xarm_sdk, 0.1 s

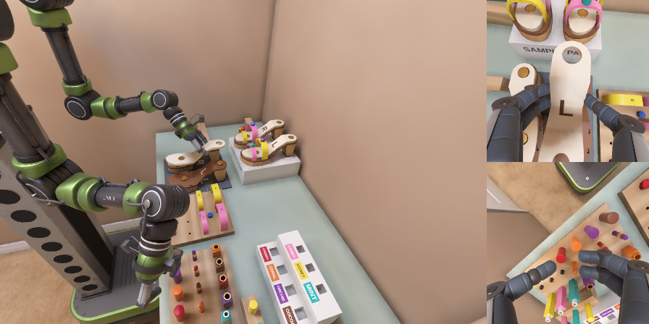R 302 -473 948, 0 1 -100, 58 81 0, 28, tips 0 -24 129, 12 22 130, -12 22 131. L 486 15 971, 55 0 -83, -2 -100 -1, 43, tips 0 30 145, 12 -31 147, -12 -29 146. Base. Camera 389 -747 1539, 25 72 -64, 96 -29 5
right.set_servo_cartesian([302.3, -473.3, 948.1, 179.9, -0.3, 144.3])
right.set_gripper_position(192)
right.move_thumb(0.0, -23.6, 129.3)
right.move_index(11.5, 21.9, 130.3)
right.move_middle(-11.5, 22.0, 130.6)
left.set_servo_cartesian([486.0, 15.2, 970.7, -179.0, -33.5, -1.7])
left.set_gripper_position(292)
left.move_thumb(0.0, 30.2, 144.7)
left.move_index(11.5, -31.0, 146.6)
left.move_middle(-11.5, -29.5, 146.4)
base.move(0.0, 0.0, 0.0)

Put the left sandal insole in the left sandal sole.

right.set_servo_cartesian([302.2, -473.2, 948.2, 179.9, -0.3, 144.3])
right.move_thumb(0.0, -23.7, 128.8)
right.move_index(11.5, 22.3, 130.3)
right.move_middle(-11.5, 21.9, 130.7)
left.set_servo_cartesian([481.0, -9.7, 919.3, -179.5, -33.1, -1.4])
left.set_gripper_position(193)
left.move_thumb(0.0, 12.4, 139.8)
left.move_index(11.5, -14.2, 142.7)
left.move_middle(-11.5, -15.5, 143.3)
base.move(-0.1, -0.1, 0.0)
